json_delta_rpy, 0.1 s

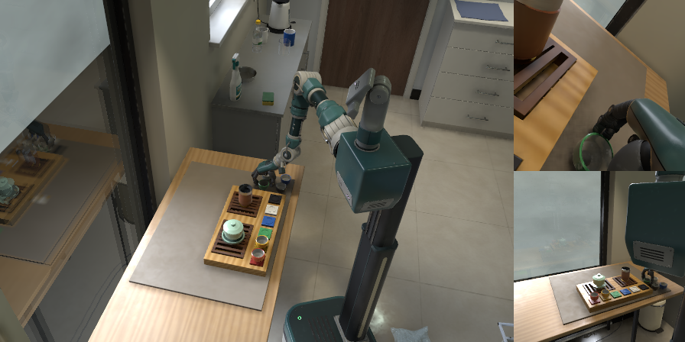R 233 -499 44, 1 0 -100, 90 -44 1, 55, tips 15 11 124, 24 82 126, 6 82 125, -10 41 65, -21 39 59. Base. Camera 703 1066 1538, -20 -73 -66, -97 23 4

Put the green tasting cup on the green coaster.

{"arm": {"grip": 0.43}}
